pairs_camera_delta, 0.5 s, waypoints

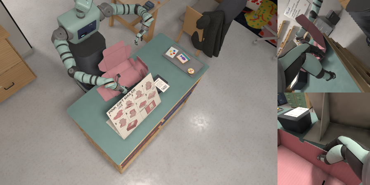R -90 -28 1552, 27 -14 95, 68 73 -9, 0, tips 15 32 104, 18 43 106, 5 41 105. L 2 -440 1700, -5 61 79, 64 -59 49, 58, tips 12 -4 105, 18 -75 105, 4 -75 106. Base. Camera 2239, 5 -46 -89

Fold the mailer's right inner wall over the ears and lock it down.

R: position x=+5 y=+0 z=+1 rotation rx=+0.1 ry=-0.8 rz=-1.2 thumb thumb_x=+1 thumb_y=+25 thumb_z=-12 index index_x=-3 index_y=-17 index_z=-8 middle middle_x=-2 middle_y=-7 middle_z=-4 | L: position x=-36 y=-10 z=+12 rotation rx=+1.0 ry=+6.1 rz=+0.1 grip=+1 thumb thumb_x=+0 thumb_y=+0 thumb_z=+0 index index_x=+0 index_y=+0 index_z=+0 middle middle_x=+0 middle_y=+0 middle_z=+0 | base forward=+0 left=+0 turn_left=+0.0
